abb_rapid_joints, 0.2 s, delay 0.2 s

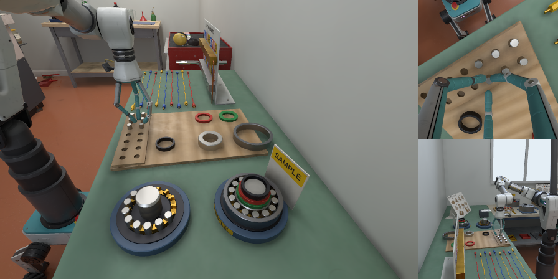R joints 118 22 -108 126 103 -71 62, 439 28 906, 0 0 -100, 80 60 0, 19, tips 0 -11 200, 9 5 200, -23 14 200. Torso joints 286. Base. Camera 658 -576 1270, 5 80 -60, 100 -4 3
MoveAbsJ [118.2,22.1,-107.8,126.2,102.7,-71.1,61.8], vmax, fine, tool0;
g_MoveTo 19.4;
Set_thumb [0.0,-10.9,199.7];
Set_index [9.4,5.5,199.7];
Set_middle [-22.8,13.5,199.5];
Set_torso [285.5];
Set_base [0.0,0.0,0.0];

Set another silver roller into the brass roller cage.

MoveAbsJ [116.3,21.7,-109.3,126.5,99.8,-69.9,62.7], vmax, fine, tool0;
Set_thumb [0.0,-11.5,200.2];
Set_index [9.4,5.8,199.8];
Set_middle [-22.9,13.7,199.5];
Set_base [0.0,-0.1,0.0];
